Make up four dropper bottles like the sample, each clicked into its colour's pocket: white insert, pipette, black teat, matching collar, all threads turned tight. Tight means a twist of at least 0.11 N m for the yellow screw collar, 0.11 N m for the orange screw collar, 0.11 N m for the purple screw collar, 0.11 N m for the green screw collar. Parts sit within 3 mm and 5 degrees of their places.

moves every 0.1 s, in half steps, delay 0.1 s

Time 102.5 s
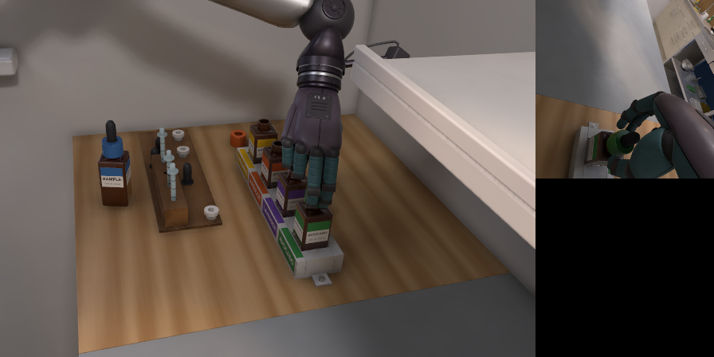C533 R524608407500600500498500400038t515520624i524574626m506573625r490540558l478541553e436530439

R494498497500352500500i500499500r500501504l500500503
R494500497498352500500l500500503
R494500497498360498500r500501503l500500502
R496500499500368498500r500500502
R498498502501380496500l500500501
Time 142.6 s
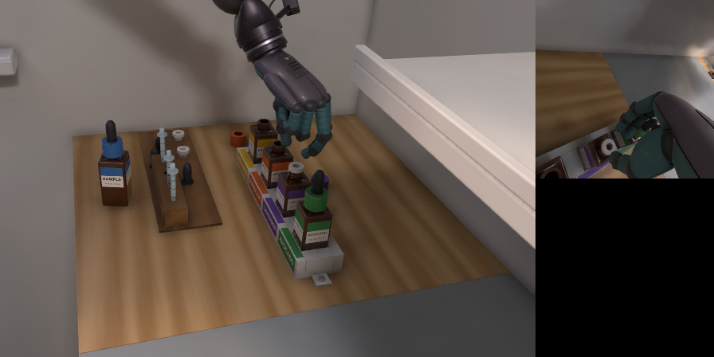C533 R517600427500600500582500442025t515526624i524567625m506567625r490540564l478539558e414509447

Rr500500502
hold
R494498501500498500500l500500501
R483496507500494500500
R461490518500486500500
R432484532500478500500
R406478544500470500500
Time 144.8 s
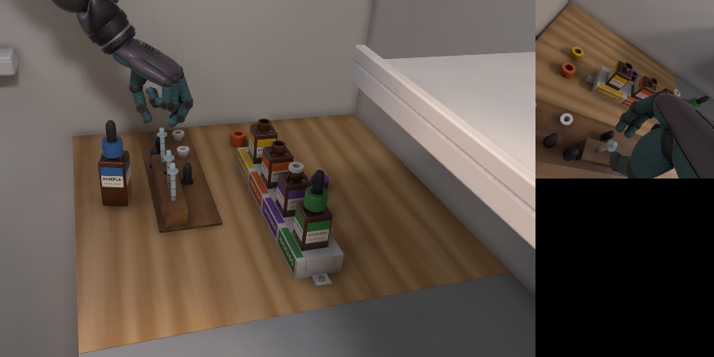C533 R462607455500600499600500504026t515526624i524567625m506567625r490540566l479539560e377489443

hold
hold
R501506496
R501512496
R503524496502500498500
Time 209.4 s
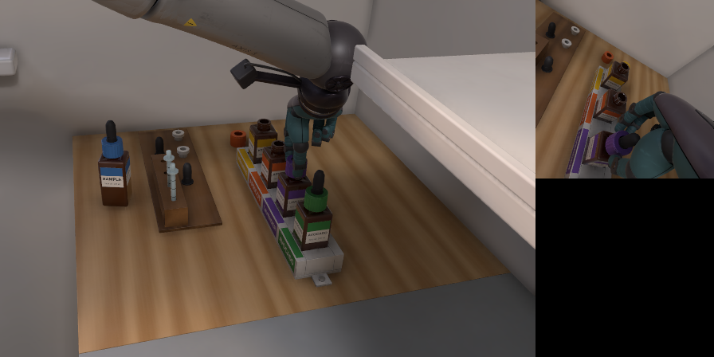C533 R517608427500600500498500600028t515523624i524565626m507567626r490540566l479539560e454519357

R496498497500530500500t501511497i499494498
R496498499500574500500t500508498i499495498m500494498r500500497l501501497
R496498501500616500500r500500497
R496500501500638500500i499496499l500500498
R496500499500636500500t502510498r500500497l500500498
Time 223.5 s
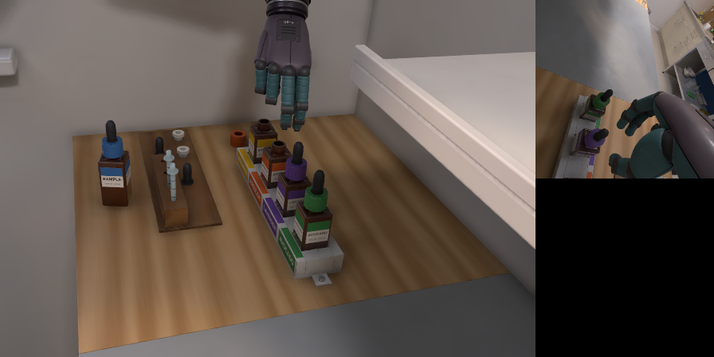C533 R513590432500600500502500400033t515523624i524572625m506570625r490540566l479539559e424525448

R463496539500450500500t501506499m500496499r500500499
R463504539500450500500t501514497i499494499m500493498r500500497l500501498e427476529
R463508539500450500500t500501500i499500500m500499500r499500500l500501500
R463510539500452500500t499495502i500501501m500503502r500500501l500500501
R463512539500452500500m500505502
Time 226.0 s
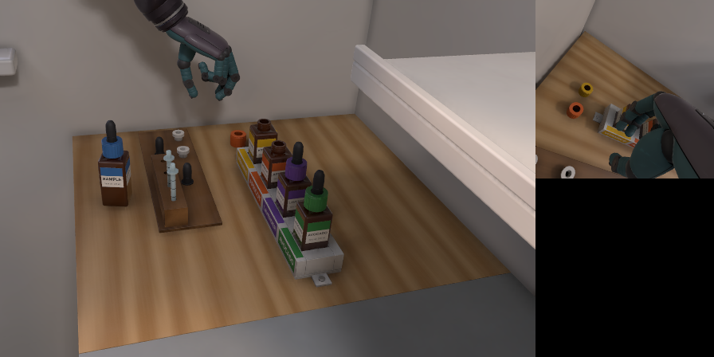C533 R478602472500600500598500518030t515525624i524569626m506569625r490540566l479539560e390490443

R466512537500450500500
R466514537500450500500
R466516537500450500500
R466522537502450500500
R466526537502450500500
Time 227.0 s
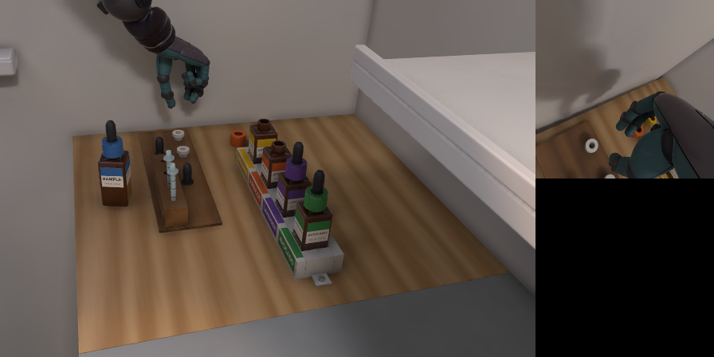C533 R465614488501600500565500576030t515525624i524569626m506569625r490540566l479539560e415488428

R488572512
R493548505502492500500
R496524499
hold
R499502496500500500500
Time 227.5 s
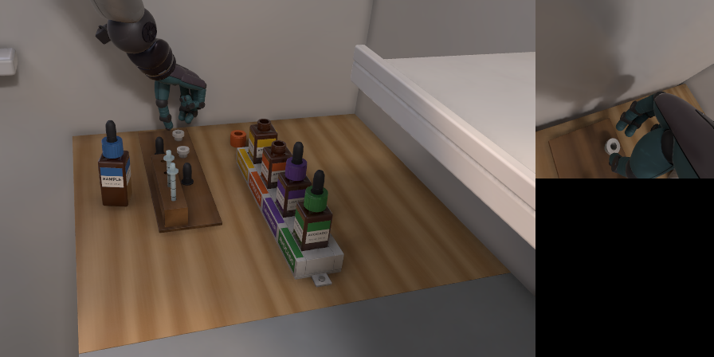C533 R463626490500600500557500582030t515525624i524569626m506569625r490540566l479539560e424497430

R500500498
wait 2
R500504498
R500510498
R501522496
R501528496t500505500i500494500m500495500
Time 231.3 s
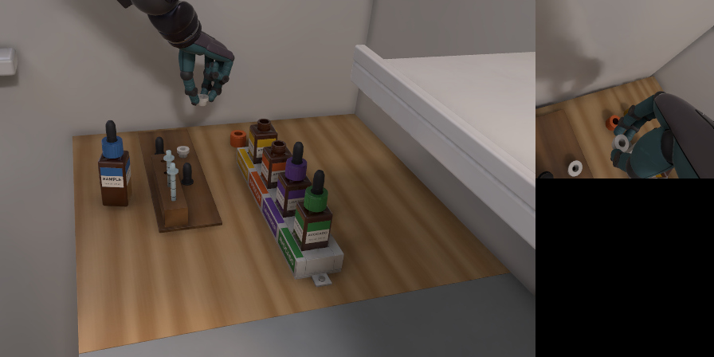C533 R478605476500600500564500577016t515530624i524560626m507562626r490542556l478542551e427486411

R600446408500516500500
R600446408500516500500
R598452408500516500500
R598468408500514502500
R595494412500514502500
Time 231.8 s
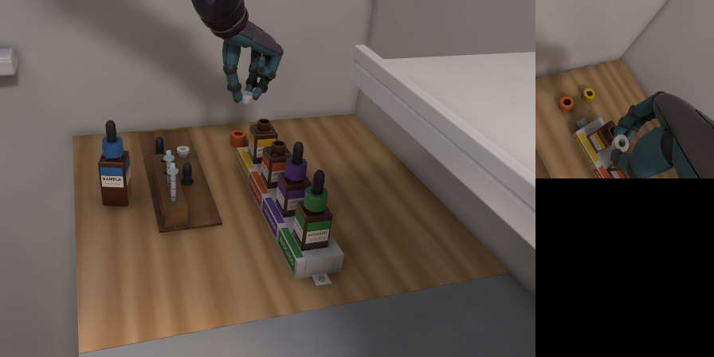C533 R498595458499600500572501569016t515530624i524560626m507562626r490542556l478542551e432485393

R576532427500512502500
R553562448
R527570472500506500500
R512558488
R503534496
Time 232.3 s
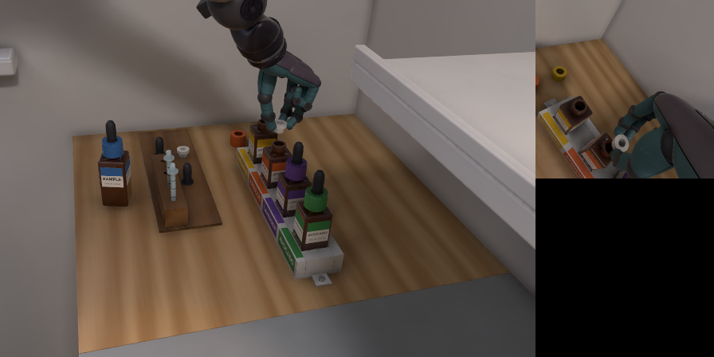C533 R511603446498600500577502564016t515530624i524560626m507562626r490542556l478542551e440492384

R498516498500500498500
hold
hold
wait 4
R496496501
hold
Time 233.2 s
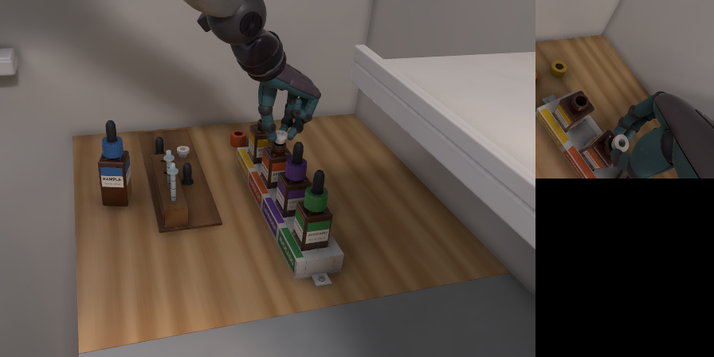C533 R511606446499600500577501564016t515530624i524560626m507562626r490542556l478542551e442494385

hold
Rt502509498m499495498r500501500
hold
hold
R496500499502500498500
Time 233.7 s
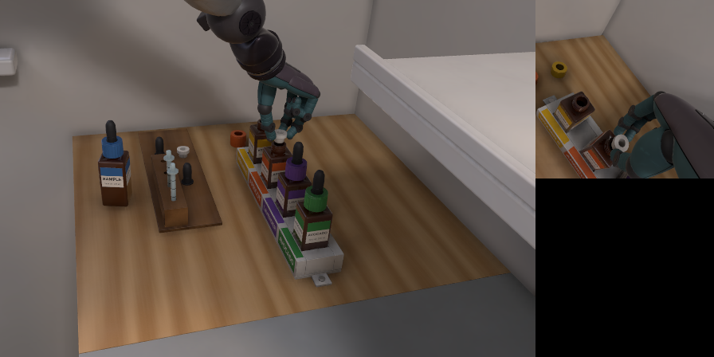C533 R511606446499600500577501564016t516530624i524560626m506561626r490543556l478542551e442494385

R496500499503500496500
R496502499
hold
R498504500
R498506498
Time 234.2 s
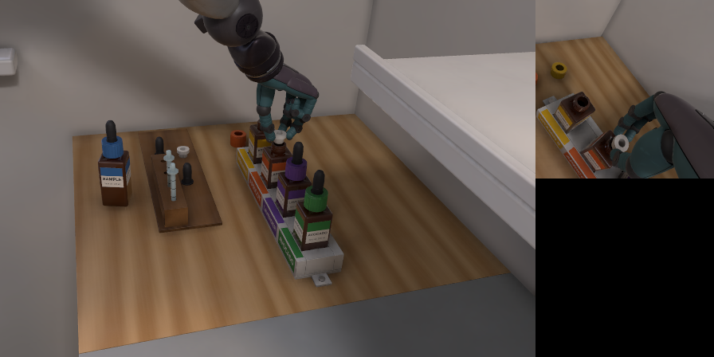C533 R511606446500600501577499564016t516530624i524560626m506561625r490543556l478542551e442494385

R498506498
R498506498
hold
R498502500t500509498m500497498
hold
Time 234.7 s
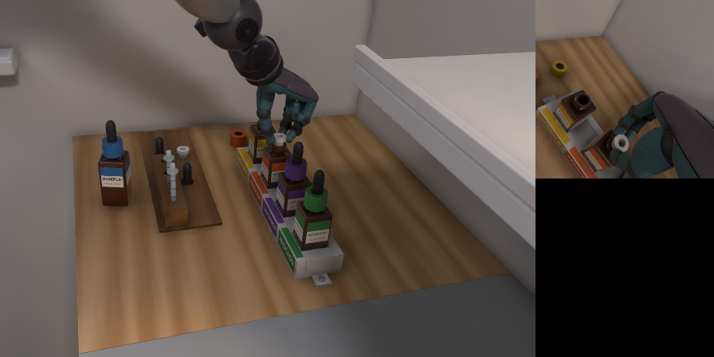C533 R511608446500600501577499564016t516530624i524560626m506561625r490543556l478542551e443494385

hold
R498502500t500504499i500497499m500498499
Rt501500500i500500501m500499500
R498504500t501498500i500502500m500502500
Rt501496500i499504500m500504501
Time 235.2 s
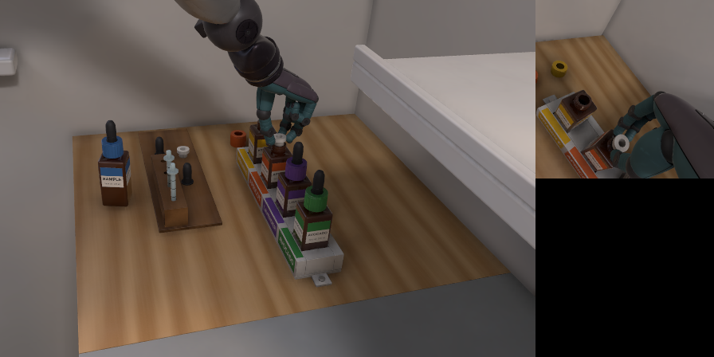C533 R511608446500600501577499564017t515529624i524561627m506562625r490543556l478542551e443495386

Rt500493500i500510499m500508500r500499502l500499501
R498496498t499495500r500500504l500498505
R496488497t499499500i500505499r500499504l500499504
R497480495m501501500r500498506l501498504
R496476497498500500500i500499500r500498505l501499504
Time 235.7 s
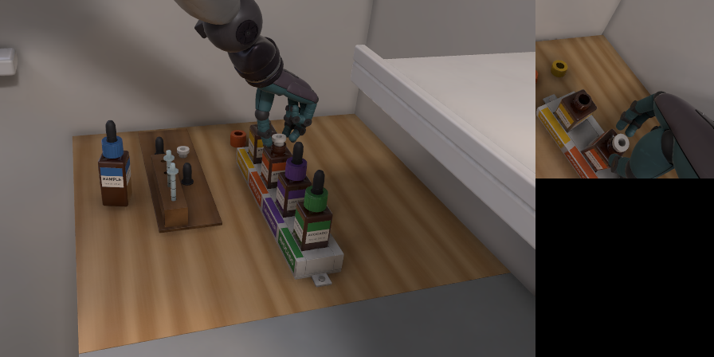C533 R511608446500600501577499564031t515523624i524570625m506570625r490542560l478540555e443495386

R496474497r500499504l501499504
hold
R498488498r500500502
Rl500500501
hold
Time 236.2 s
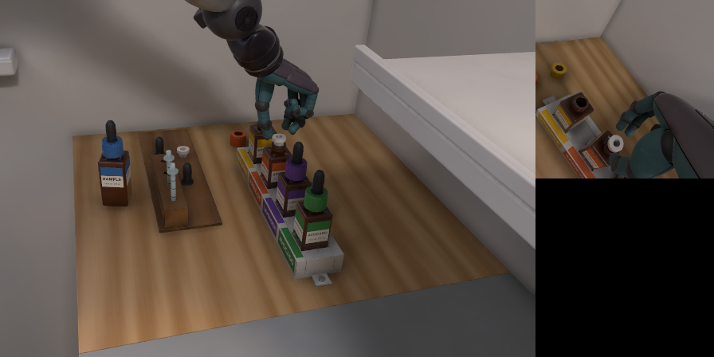C533 R511604446500600500577500564030t515524624i524569626m507569625r490541565l479539559e441492385

hold
Rt500505500i500494500m500495500
hold
Rt500505500i500494500m500495500
Rt500505500i500494500m500495500
Rt500504500i500494500m500495500
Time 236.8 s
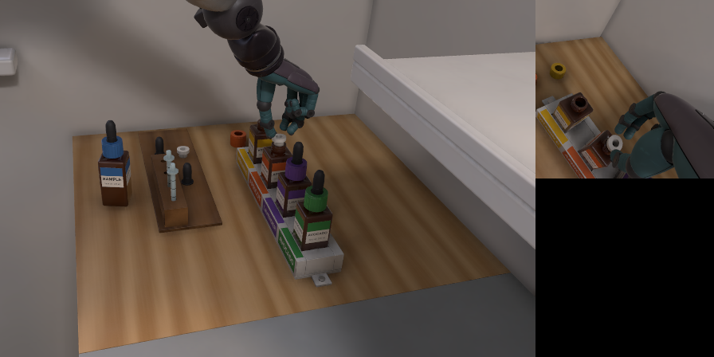C533 R511604446500600500577500564019t515529624i524563626m507564625r490541566l479539559e441492385

Rt500504500i500494500m500495500
Rt500504500i500494500m500495500
Rt500504500i500494500m500495500
Rt500505500i500493500m500495500
Rt500505500m500495500
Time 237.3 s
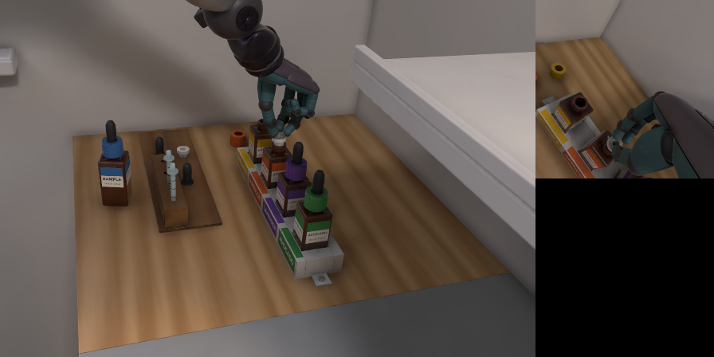C533 R511604446500600500577500564004t515536624i524554626m507556625r490541566l479539559e441492385

Rt500505500m500495500
R496504499t500505500
R496512499t500503499i499498499m500498499
R496520499t500507497i499496498m499497498r500500498l500501499
R498526500t500506498i499497499r500500497l501500497
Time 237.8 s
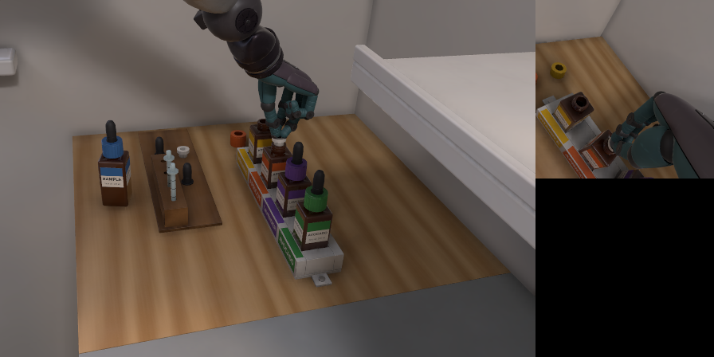C533 R511605446500600500577500564000t515541625i524550626m507551625r490541566l479539559e441493385

R498528498t501507498i499497499m500497499
R498526498t501511496i498495498m500495498r500500497l501500497
R498526498t502514495i498494497m500494497r500500497
Rm499494497l500500498
R498518498r500500497l500500498
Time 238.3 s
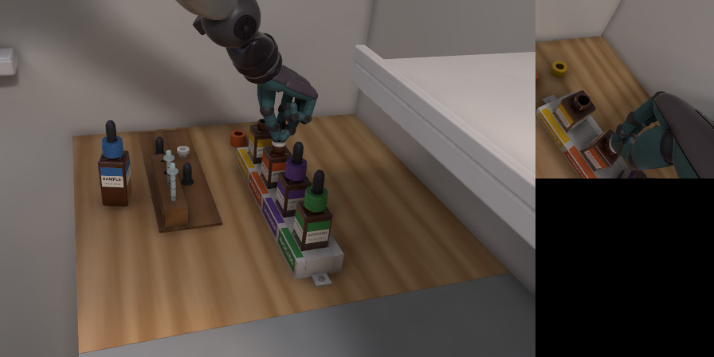C533 R511607446501600501577499564000t515542624i523549625m507550625r490540561l479539555e442494386

R498506498l500501498
R498488498r500501497l500501498
R498468498r500500498
R498458498t501506497i500499499m500500499r499500500l500500501
R498456498t500493500i502511501m500510500r500498503
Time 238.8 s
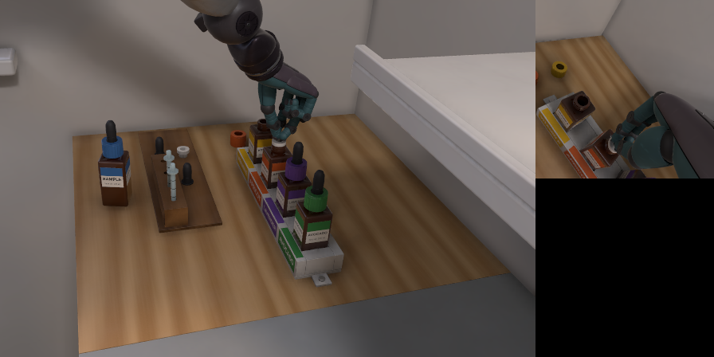C533 R511605446500600500577500564000t515543624i523550625m506550625r491541558l479540553e442493386

R496472497t500484501i501515501m500515501r500500506l500499505
Rt500484501i500514500m500515501
Ri499509500
Rt500495500r500500502l500500502
Rr500500502
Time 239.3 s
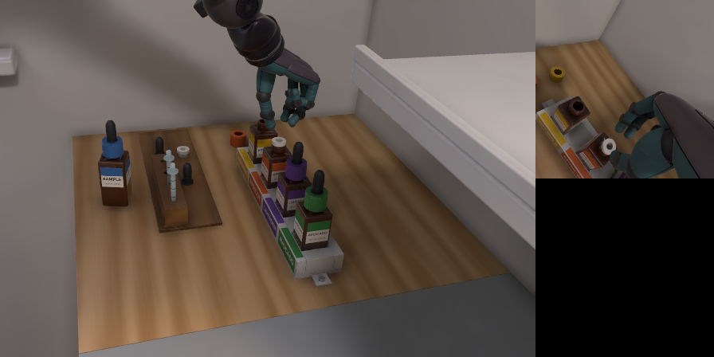C533 R511601446500600500577500564024t515528624i524566625m506566625r490540564l478539558e439490385

R498498500l500500502
R492496499
R483494495
R463488490
R438482484
R410474478
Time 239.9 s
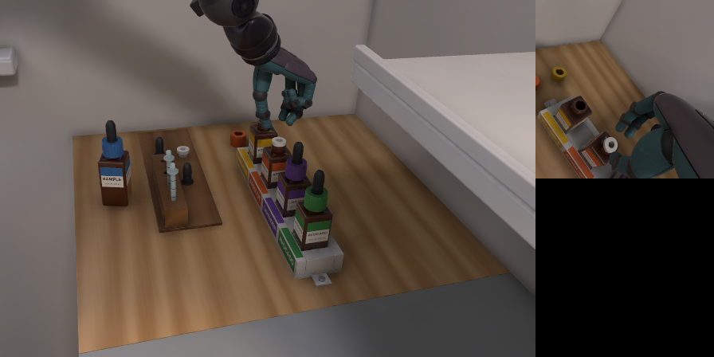C533 R509600445500600500577500564026t515526624i524567626m506567625r490540566l478539560e438489384

R389470472
R377468468
R372468465
R372482467
R373506468
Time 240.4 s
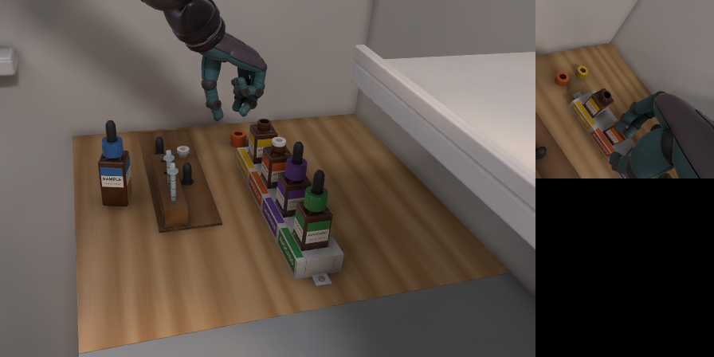C533 R488594441501600500577499564026t515526624i524567626m506567625r490540566l478539560e424477383

R391538473
R420566479
R454574487
R477566492
R490544496
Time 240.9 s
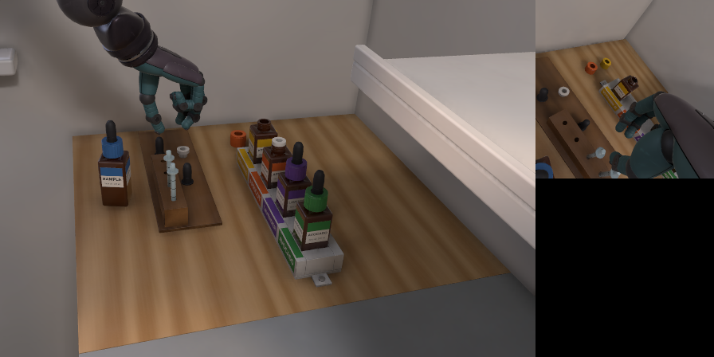C533 R468601436500600500577499564026t515526624i524567626m506567625r490540566l478539560e417473387

hold
R498508498
hold
hold
hold
hold
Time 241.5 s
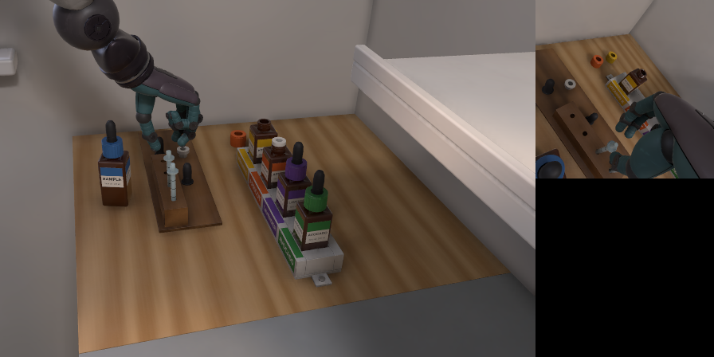C533 R467607436500600500577500564026t515526624i524567626m506567625r490540566l478539560e421476390

R498506498
R498512498
R498524498
R500532498t500505500i500494500m500495500
R500532498
R500526498t500505500i500494500m500495500
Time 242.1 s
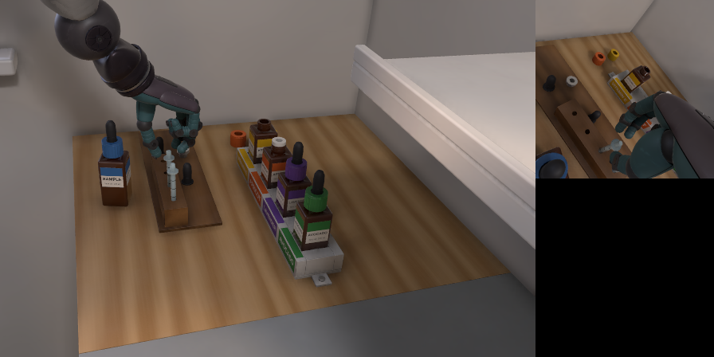C533 R468611436500600500577500564021t515528624i524564626m506565625r490540566l478539560e424478391

R498516498t500504500i500494500m500495500
Rt500504500i500494500m500495500
Rt500504500i500494500m500495500
Rt500501499i500498499m500499499
Rt500506498i499497498m500498498r500500499l501500499
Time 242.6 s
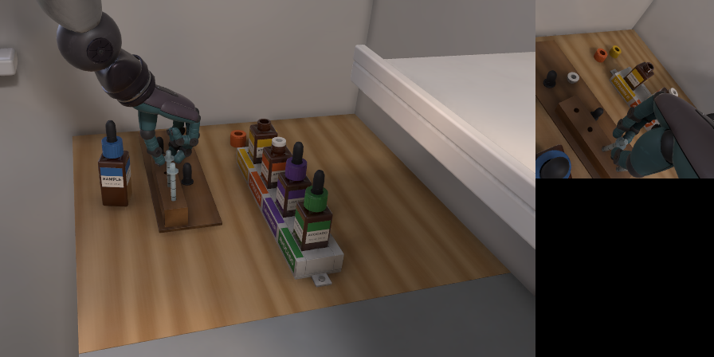C533 R468614435500600500577500564011t515532625i524557626m506558626r490540566l478539560e427480392

Ri499498499m500499499r500500497l501500497
Rm500498499
Rr500500497
Rt501505499i500497499m500497499r500500497l500501498
hold
hold
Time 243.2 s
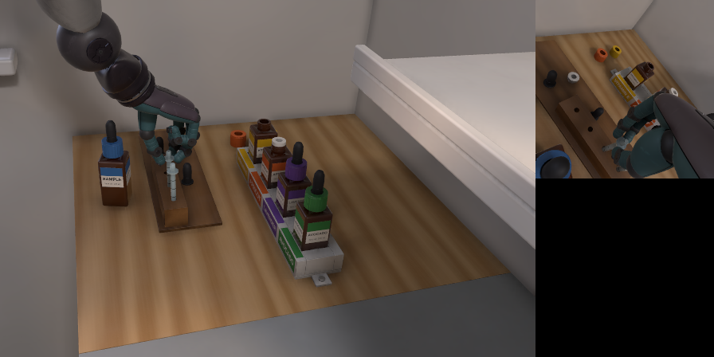C533 R468614435500600500577500564010t515533624i524557626m506559625r491540562l479539557e427480393

Rr499501499l500501499
hold
R500500498
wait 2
R498488498
R498476498
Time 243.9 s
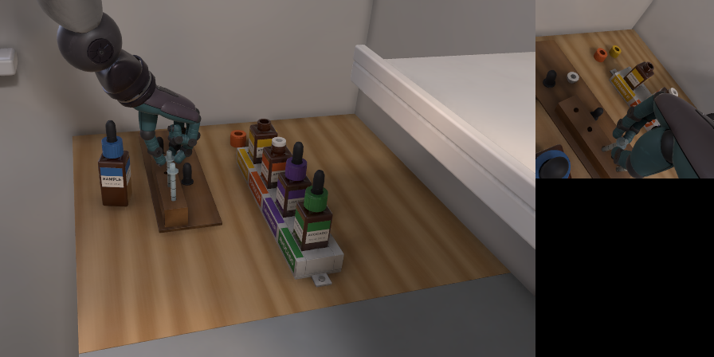C533 R468614435500600500577500564010t515533624i524556626m506559625r490541560l478541555e427480392

R498460498
R498448498
R498440498
R500434498
R506420501
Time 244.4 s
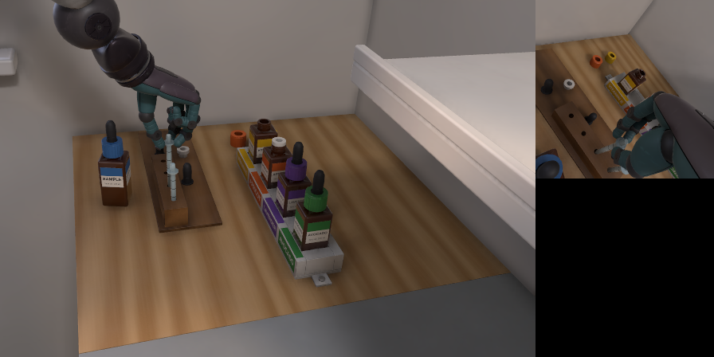C533 R468605435500600500577500564010t515533624i524556626m506559625r490541560l478541555e421476389

R518402503
R541390509
R563390514
R590402522
R607416527
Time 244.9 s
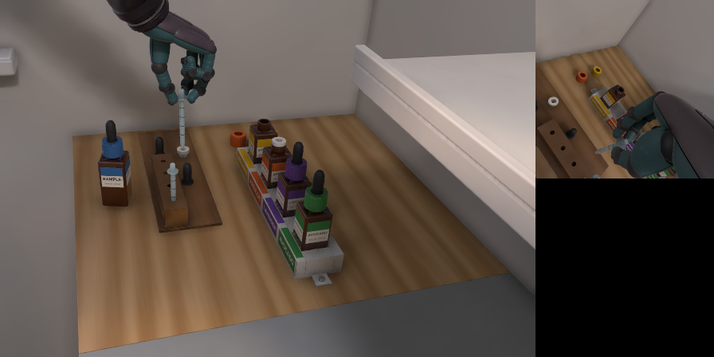C533 R475586437500600500577500564010t515533624i524556626m506559625r490541560l478541555e410469380

R621430531500500500500
R625442532
R628462533
R625488532498500498500
R601528526
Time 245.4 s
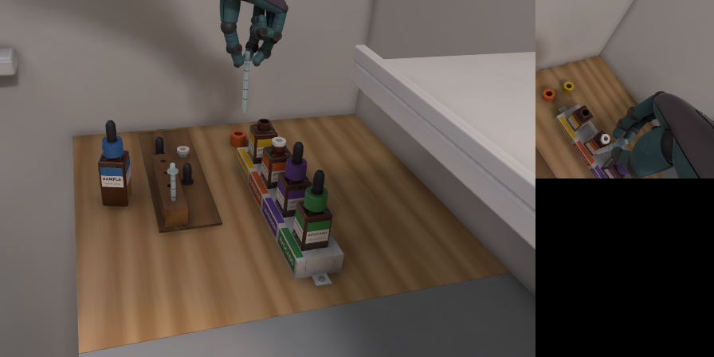C533 R499574443500600500577500564010t515533624i524556626m506559625r490541560l478541555e419474377

R570562517
R537570508
R516558503
R504534501
hold
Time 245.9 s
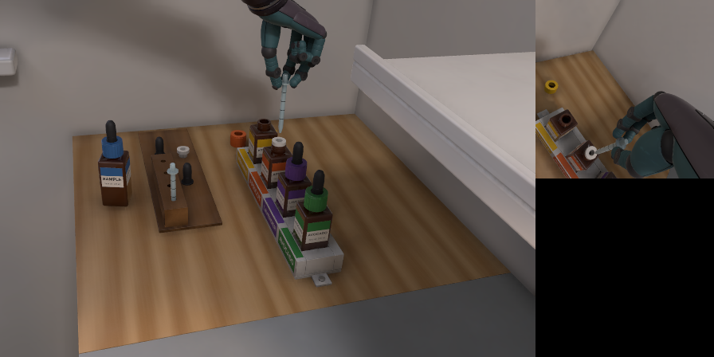C533 R511584446500600499577500564010t515533624i524556626m506559625r490541560l478541555e432484381

hold
hold
hold
R496502497
R496504497502500500500
R496508499
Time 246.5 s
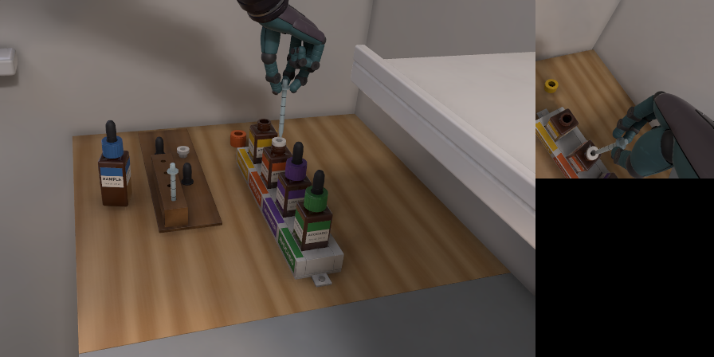C533 R511586446501600499577500564010t515533624i524556626m506559625r490541560l478541555e433484382

R496508499
R496512499
R496516499
R496518497
R498518498
